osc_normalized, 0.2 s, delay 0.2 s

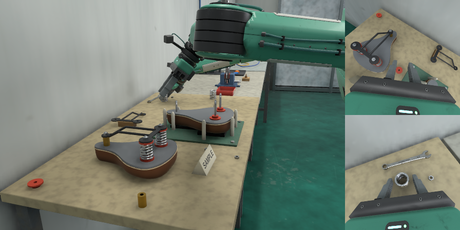R 907 -361 28, 66 -9 -74, -13 -99 0, 56. L 674 169 191, 56 31 -77, 48 -88 0, 32. Base. Camera 283 1029 414, 37 -88 -31, -93 -38 -3

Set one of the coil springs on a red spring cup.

[0.001, 0.002, 0.003, 0.000, 0.000, 0.000, -0.03, 0.000, 0.000, 0.000, 0.000, 0.000, 0.000, 0.43, 0.000, 0.000, 0.000]
